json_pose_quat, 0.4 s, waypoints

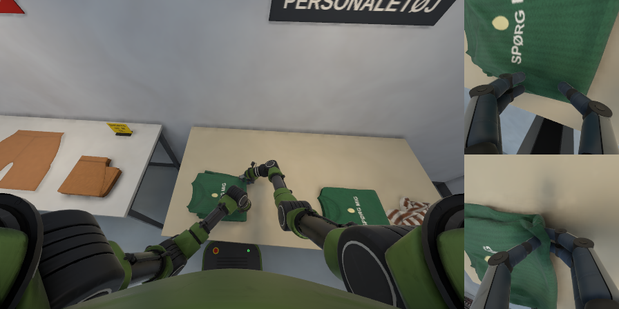R 522 -80 831, 2 33 -94, -6 -94 -33, 0, tips 0 -8 142, 12 9 145, -12 9 145. L 333 -10 873, 2 34 -94, -8 -93 -35, 52, tips 0 35 146, 12 -34 146, -12 -34 146. Base. Head 0 57. Camera 103 -1 1809, 54 0 -84, 0 -100 0
{"right": {"position": [0.522, -0.080, 0.831], "rotation": [0.167, -0.986, 0.029, -0.006], "gripper": 0.000, "thumb": [0.000, -0.008, 0.142], "index": [0.012, 0.009, 0.145], "middle": [-0.012, 0.009, 0.145]}, "left": {"position": [0.333, -0.010, 0.873], "rotation": [0.175, -0.984, 0.043, -0.004], "gripper": 0.052, "thumb": [0.000, 0.035, 0.146], "index": [0.012, -0.034, 0.146], "middle": [-0.012, -0.034, 0.146]}, "base": [0.000, 0.000, 0.000], "head": [0.001, 1.002]}

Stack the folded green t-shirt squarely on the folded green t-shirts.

{"right": {"position": [0.524, -0.053, 0.832], "rotation": [0.167, -0.985, 0.032, -0.010], "thumb": [0.000, 0.014, 0.129], "index": [0.012, -0.009, 0.136], "middle": [-0.012, -0.009, 0.136]}, "left": {"position": [0.333, -0.009, 0.873]}, "base": [-0.002, -0.024, 0.005], "head": [-0.001, 1.003]}
